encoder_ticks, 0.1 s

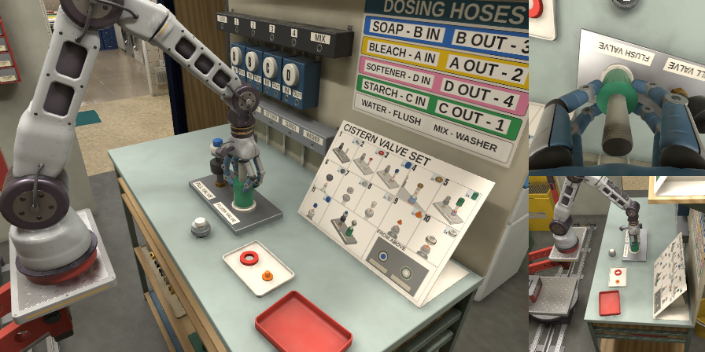R joints 6 21 113 0 46 -113, 778 -55 103, 0 0 -100, -29 96 0, 38, tips 19 -26 145, 18 28 146, -18 26 146, -18 -26 146. Torso joints 386. Camera 350 -830 621, 47 73 -49, 84 -54 0
2121,2291,3328,2046,2574,762,38,19,-26,145,18,28,146,-18,26,146,-18,-26,146,386

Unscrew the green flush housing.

2120,2290,3326,2046,2577,405,25,19,-22,144,19,20,144,-18,19,144,-18,-18,144,386
